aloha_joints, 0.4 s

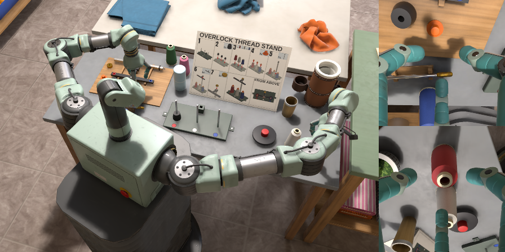R joints 98 54 -104 57 -115 104 14, 560 -512 146, 0 0 -100, -71 70 0, 65, tips 0 -41 146, 35 20 147, -35 20 147. L joints 79 61 -78 109 -126 108 -22, 460 317 115, 1 -9 -100, 83 -56 6, 48, tips 0 32 147, 28 -16 146, -28 -16 147. Torso joints 285. Base. Camera -373 -507 1321, 49 32 -81, 54 -84 -1
[1.380, 1.062, -1.369, 1.897, -2.207, 1.890, -0.376, 0.34, 0.000, 0.032, 0.147, 0.028, -0.016, 0.146, -0.028, -0.016, 0.147, 1.717, 0.942, -1.815, 1.000, -2.003, 1.823, 0.250, 0.46, 0.000, -0.041, 0.146, 0.035, 0.020, 0.147, -0.035, 0.020, 0.147, 0.285, 0.000, 0.000, 0.000]

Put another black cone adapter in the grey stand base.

[1.374, 1.103, -1.453, 1.765, -2.252, 1.849, -0.624, 0.34, 0.000, 0.031, 0.146, 0.028, -0.016, 0.146, -0.028, -0.016, 0.147, 1.717, 0.941, -1.816, 0.999, -2.003, 1.823, 0.250, 0.46, 0.000, -0.041, 0.146, 0.035, 0.020, 0.147, -0.035, 0.020, 0.147, 0.285, 0.000, 0.000, 0.000]
